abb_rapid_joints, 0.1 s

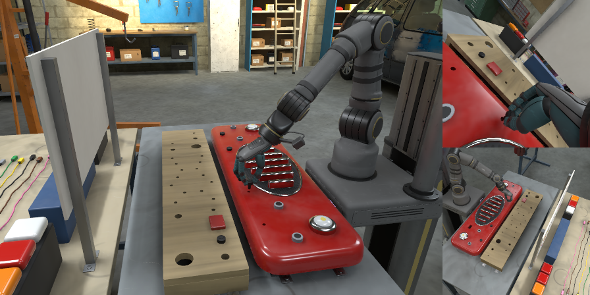R joints -34 -2 -9 129 -40 24 57, 434 136 957, 0 0 -100, 100 0 0, 12, tips 13 25 105, 18 49 106, 4 49 106. Torso joints 520. Base. Camera 623 846 1374, -15 -90 -41, -99 16 0
MoveAbsJ [-33.8,-1.9,-9.1,128.7,-39.6,23.6,56.9], vmax, fine, tool0;
g_MoveTo 11.8;
Set_thumb [13.2,24.9,104.7];
Set_index [17.5,49.2,106.0];
Set_middle [3.5,49.4,105.7];
Set_torso [519.6];
Set_base [0.0,0.0,0.0];

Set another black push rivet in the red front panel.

MoveAbsJ [-33.6,-0.8,-9.0,129.0,-41.3,22.4,58.9], vmax, fine, tool0;
g_MoveTo 0.0;
Set_thumb [13.5,36.2,101.6];
Set_index [17.2,40.1,102.5];
Set_middle [3.8,45.4,104.2];
